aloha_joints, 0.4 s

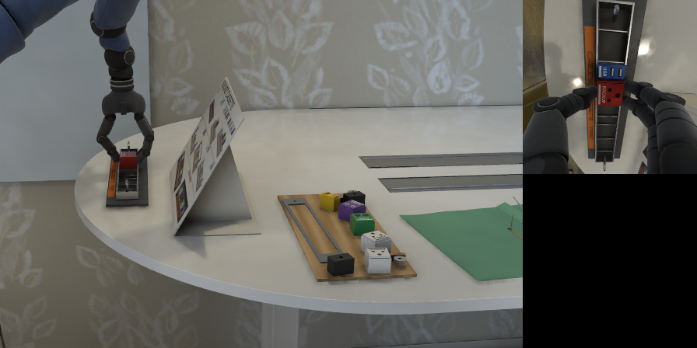R joints 122 -11 -121 109 -47 17 -135, 557 246 1105, 4 -1 -100, 96 -29 4, 39, tips 0 -31 176, 15 30 177, -15 30 177. Torso joints 853. Base. Camera 26 -1664 1728, 41 85 -32, 90 -43 2
[2.126, -0.198, -2.109, 1.895, -0.828, 0.294, -2.358, 0.25, 0.000, -0.031, 0.176, 0.015, 0.030, 0.177, -0.015, 0.030, 0.177, 0.853, 0.000, 0.000, 0.000]

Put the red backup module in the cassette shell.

[2.119, -0.202, -2.116, 1.893, -0.825, 0.286, -2.358, 0.16, 0.000, -0.018, 0.172, 0.015, 0.020, 0.175, -0.015, 0.019, 0.174, 0.852, 0.000, 0.000, 0.000]
